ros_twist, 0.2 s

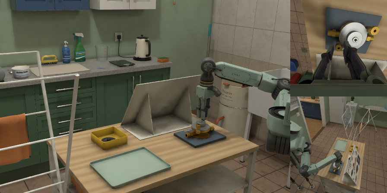R 630 -244 105, 0 0 -100, 31 95 0, 28. Base. Camera 95 1178 681, 50 -81 -31, -85 -53 3

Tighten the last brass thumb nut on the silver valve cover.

twist: {linear: {x: 0.001, y: -0.001, z: -0.002}, angular: {x: -0.03, y: 0.02, z: 0.02}}
gripper: {position: 0.017}
cmd_vel: {linear: {x: 0.000, y: 0.000}, angular: {z: 0.00}}
